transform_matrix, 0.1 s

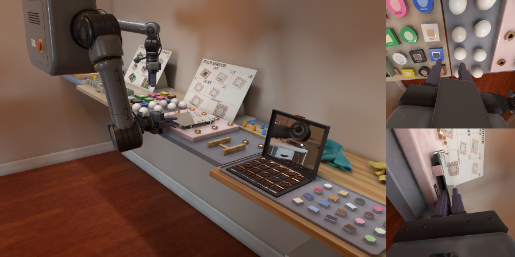R 454 -74 47, 100 3 -8, 8 0 100, 13. L 551 270 142, 0 0 -100, -30 -96 0, 42. Base. Camera -419 -1295 543, 59 73 -33, 79 -62 5
right matrix: -0.031 0.076 0.997 0.454 1.000 0.005 0.030 -0.074 -0.002 0.997 -0.077 0.047; gripper: 0.013
left matrix: 0.955 -0.295 0.003 0.551 -0.295 -0.955 -0.002 0.270 0.003 0.001 -1.000 0.142; gripper: 0.042
base: 0.000 0.000 0.000

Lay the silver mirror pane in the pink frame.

right matrix: -0.048 0.087 0.995 0.424 0.999 0.022 0.047 -0.076 -0.018 0.996 -0.088 0.047
left matrix: 0.955 -0.295 0.002 0.550 -0.295 -0.955 -0.002 0.270 0.002 0.001 -1.000 0.141
